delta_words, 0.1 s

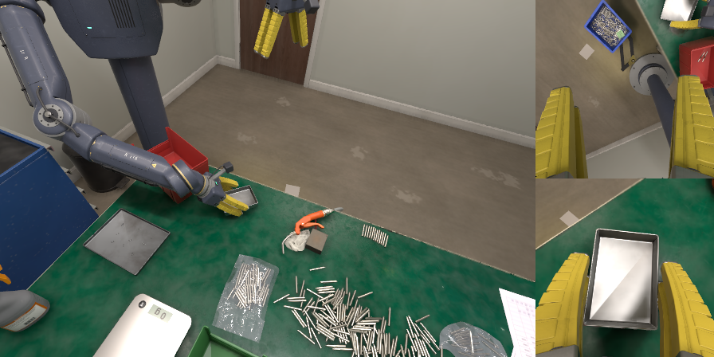R -51 731 532, 64 72 27, 39 0 -92, 82. L 60 310 737, 0 100 0, -78 0 -63, 110. Camera 756, 5 76 65, 100 -7 0

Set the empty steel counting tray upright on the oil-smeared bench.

R down 6 tipaway 0 open 20 L right 0 open 1
